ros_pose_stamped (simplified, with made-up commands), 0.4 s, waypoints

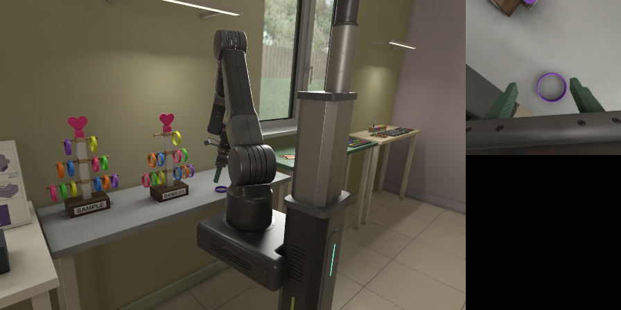R 434 -241 78, 23 10 -97, 60 -80 7, 76. Base. Camera -419 636 522, 63 -73 -27, -75 -66 3
pose: {position: {x: 0.4339, y: -0.2409, z: 0.0784}, orientation: {x: -0.939, y: -0.319, z: -0.127, w: 0.008}}
gripper: {position: 0.0763}
base: {forward: 0.0000, left: 0.0000, turn_left: 0.000}

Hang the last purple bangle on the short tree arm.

pose: {position: {x: 0.4270, y: -0.2719, z: 0.0549}, orientation: {x: -0.929, y: -0.318, z: -0.181, w: 0.059}}
base: {forward: 0.0000, left: -0.0001, turn_left: 0.000}
